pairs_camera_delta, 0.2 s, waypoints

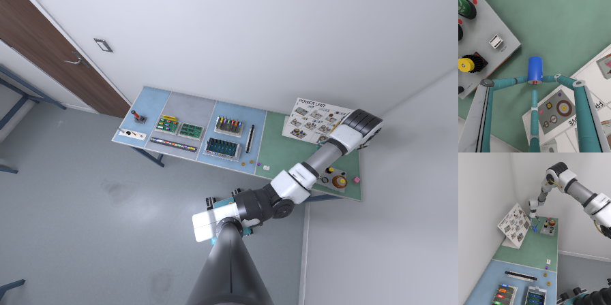R 670 -13 1095, 1 36 93, 2 -93 36, 34, tips 0 -25 199, 21 14 199, -17 10 198. Base. Camera 1926, -1 -36 -93

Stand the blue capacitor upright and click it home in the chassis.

position x=+0 y=-4 z=-12 rotation rx=-0.1 ry=+0.0 rz=+0.0 grip=-15 thumb thumb_x=+0 thumb_y=+3 thumb_z=+0 index index_x=-3 index_y=-5 index_z=-1 middle middle_x=+0 middle_y=+0 middle_z=+0 | base forward=+0 left=+0 turn_left=+0.0
